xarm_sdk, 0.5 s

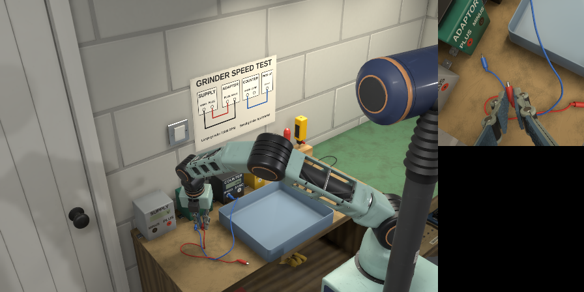R 579 221 102, 17 -20 -96, -73 -68 1, 12. Base. Camera -401 815 1045, 72 -50 -49, -59 -81 -5
arm.set_servo_cartesian([578.9, 220.7, 101.7, 179.1, -15.2, -47.0])
arm.set_gripper_position(72)
base.move(0.0, 0.0, 0.0)

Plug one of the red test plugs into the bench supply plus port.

arm.set_servo_cartesian([641.0, 279.9, 83.4, 179.7, -14.8, -5.1])
arm.set_gripper_position(0)
base.move(0.2, 0.0, 0.0)
